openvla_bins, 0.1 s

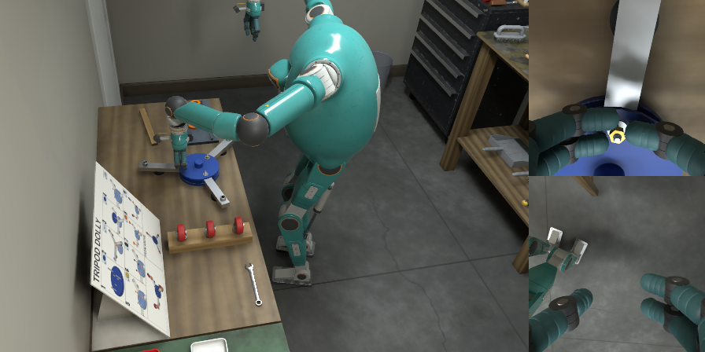R -51 -598 2163, -5 75 66, -35 -63 69, 40, tips 0 -29 145, 12 28 146, -12 28 146. L -285 -41 1768, -4 75 66, -11 -66 74, 8, tips 0 15 129, 12 -7 128, -12 -13 131. Base. Camera 1187, 5 -75 -66

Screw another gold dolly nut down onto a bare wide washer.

128 128 128 128 128 128 80 128 128 128 128 128 128 128 128 128 129 128 127 129 96 99 18 128 128 128 128 128 128 128 128 128 128 128 128
